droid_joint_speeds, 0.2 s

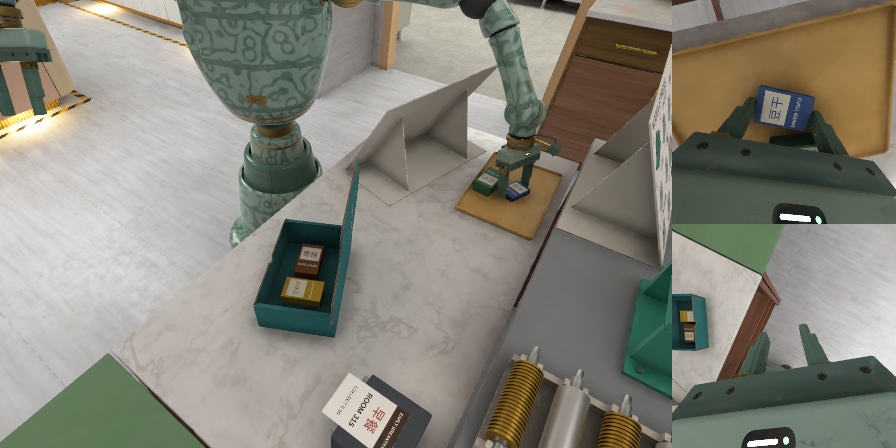R joints 104 52 -80 99 112 -102 69, 583 -271 372, 41 6 -91, 15 -99 0, 42. L joints 55 89 -102 66 130 -30 4, 274 725 24, 19 14 -97, 58 -82 -1, 75. Torso joints 296. Base. Camera 1133 322 702, -70 -7 -71, -10 99 0

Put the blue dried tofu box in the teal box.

[0.00, 0.00, 0.00, 0.00, 0.00, 0.00, 0.00, 0.61, 0.00, -0.01, 0.00, -0.01, 0.01, 0.00, 0.00, 0.32, 0.000, 0.000, 0.000, 0.00]
